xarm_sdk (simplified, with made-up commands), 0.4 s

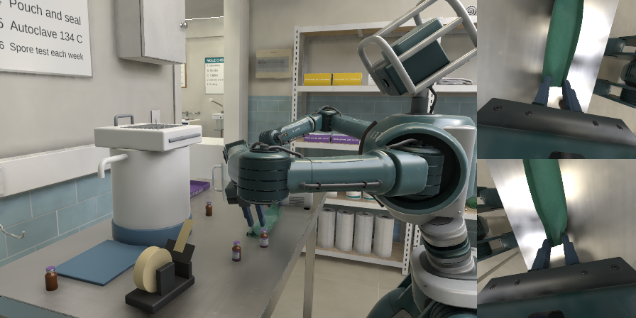R 415 -102 44, -16 21 -97, 99 -1 -16, 24. L 413 95 45, -15 -31 -94, -99 0 16, 24. Base. Camera 126 971 379, 36 -92 -17, -93 -36 1
right.set_servo_cartesian([414.6, -101.6, 43.9, -170.4, -11.6, 87.7])
right.set_gripper_position(185)
left.set_servo_cartesian([413.2, 94.8, 45.1, 170.4, -17.8, -87.2])
left.set_gripper_position(185)
base.move(0.0, 0.0, 0.0)

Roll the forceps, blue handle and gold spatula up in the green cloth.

right.set_servo_cartesian([384.4, -100.8, 62.7, -179.7, -11.9, 89.7])
left.set_servo_cartesian([383.6, 93.6, 63.8, 179.9, -17.9, -89.9])
